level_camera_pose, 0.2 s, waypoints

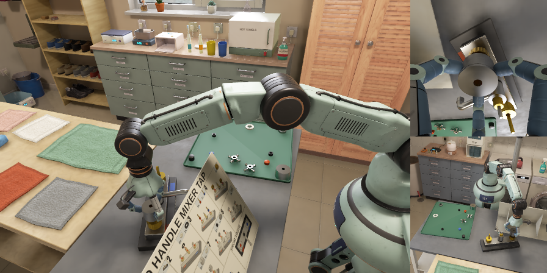R -184 615 503, 1 100 -3, -59 3 80, 47, tips 0 -32 137, 26 16 134, -27 15 134. Base. Camera 738, -3 59 81, 100 5 0
R454654376501600497441503580047t500500500i500500500m500500500 B500500500

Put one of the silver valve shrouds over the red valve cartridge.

R454661376501600498441503580032t500512495i489493495m511491495
